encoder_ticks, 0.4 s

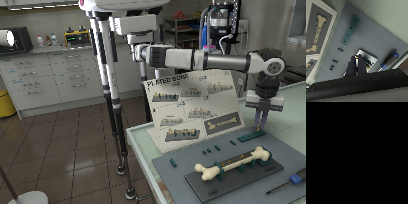R joints 15 99 -98 67 -79 86 -79, 849 193 123, 0 0 -100, 78 63 -1, 7. Torso joints 672. Base. Camera 1256 -398 552, -82 35 -45, 43 90 -7
2222,3170,931,2805,1151,3030,1154,7,672,0,0,2048

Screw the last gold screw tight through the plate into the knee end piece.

2265,3145,950,2697,1125,3052,495,0,672,0,0,2048
